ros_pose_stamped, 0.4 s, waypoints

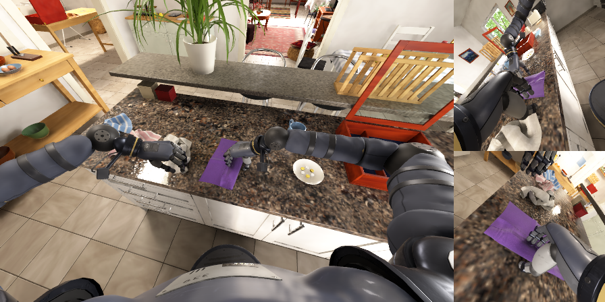R 461 -82 16, 2 4 -100, 43 90 4, 52, tips 15 13 124, 21 80 125, 4 80 125, -13 80 122, -28 82 109. L 419 138 92, -1 -29 -96, 2 96 -29, 20, tips 15 -29 124, 21 -64 125, 4 -64 125, -13 -64 122, -27 -67 109. Base. Head -6 52. Camera 125 -8 546, 62 -6 -78, -10 -100 0
right_pose: {position: {x: 0.4614, y: -0.0824, z: 0.0156}, orientation: {x: 0.219, y: 0.976, z: 0.021, w: 0.005}}
right_gripper: {position: 0.0522}
right_thumb: {thumb_x: 0.0149, thumb_y: 0.0130, thumb_z: 0.1240}
right_index: {index_x: 0.0213, index_y: 0.0800, index_z: 0.1253}
right_middle: {middle_x: 0.0041, middle_y: 0.0803, middle_z: 0.1250}
right_ring: {ring_x: -0.0128, ring_y: 0.0804, ring_z: 0.1218}
right_little: {little_x: -0.0279, little_y: 0.0823, little_z: 0.1093}
left_pose: {position: {x: 0.4185, y: 0.1376, z: 0.0924}, orientation: {x: -0.009, y: -0.989, z: 0.149, w: 0.002}}
left_gripper: {position: 0.0202}
left_thumb: {thumb_x: 0.0153, thumb_y: -0.0290, thumb_z: 0.1242}
left_index: {index_x: 0.0211, index_y: -0.0642, index_z: 0.1253}
left_middle: {middle_x: 0.0042, middle_y: -0.0642, middle_z: 0.1252}
left_ring: {ring_x: -0.0129, ring_y: -0.0645, ring_z: 0.1220}
left_little: {little_x: -0.0274, little_y: -0.0666, little_z: 0.1095}
base: {forward: 0.0000, left: 0.0000, turn_left: 0.000}
head: {pan: -0.099, tilt: 0.902}

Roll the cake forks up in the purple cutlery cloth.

right_pose: {position: {x: 0.4623, y: -0.0810, z: 0.0133}, orientation: {x: 0.219, y: 0.976, z: 0.013, w: 0.005}}
right_gripper: {position: 0.0425}
right_thumb: {thumb_x: 0.0149, thumb_y: 0.0189, thumb_z: 0.1240}
right_index: {index_x: 0.0213, index_y: 0.0750, index_z: 0.1253}
right_middle: {middle_x: 0.0041, middle_y: 0.0753, middle_z: 0.1250}
right_ring: {ring_x: -0.0128, ring_y: 0.0754, ring_z: 0.1218}
right_little: {little_x: -0.0279, little_y: 0.0773, little_z: 0.1093}
left_pose: {position: {x: 0.4188, y: 0.1378, z: 0.0922}, orientation: {x: -0.009, y: -0.989, z: 0.149, w: 0.002}}
left_gripper: {position: 0.0200}
left_thumb: {thumb_x: 0.0153, thumb_y: -0.0292, thumb_z: 0.1242}
left_index: {index_x: 0.0209, index_y: -0.0649, index_z: 0.1253}
left_middle: {middle_x: 0.0042, middle_y: -0.0641, middle_z: 0.1252}
left_ring: {ring_x: -0.0129, ring_y: -0.0647, ring_z: 0.1221}
left_little: {little_x: -0.0273, little_y: -0.0668, little_z: 0.1095}
